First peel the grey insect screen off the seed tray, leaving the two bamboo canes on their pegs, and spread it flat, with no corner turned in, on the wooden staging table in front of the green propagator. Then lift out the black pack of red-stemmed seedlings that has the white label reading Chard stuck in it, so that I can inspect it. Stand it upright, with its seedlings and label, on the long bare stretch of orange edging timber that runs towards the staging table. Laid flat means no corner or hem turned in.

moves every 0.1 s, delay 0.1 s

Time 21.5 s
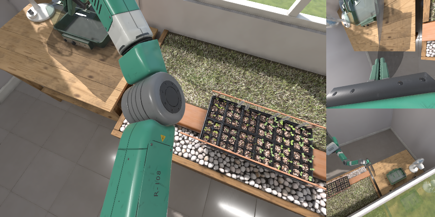C568 R428568357447582520577557471002e496562279

hold
hold
hold
hold
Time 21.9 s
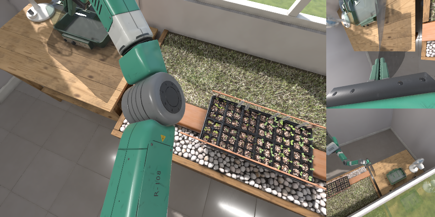C568 R428568357447582520577557471002e496562279

hold
hold
hold
B500502500
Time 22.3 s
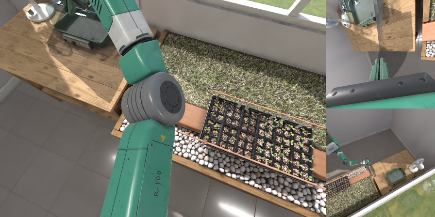C568 R428568357447582520577557471002e496562279

B500506500
B500513500
B500520500
B500527500
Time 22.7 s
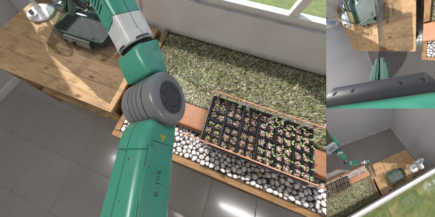C568 R428568357447582520577557471002e496562279

B500534501
B500540501
B500545501
B500550500
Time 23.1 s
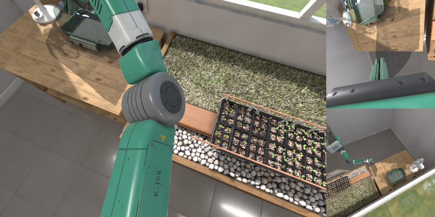C568 R428568357447582520577557471002e496562279

B500554500
B500559501
B500563501
B500566501
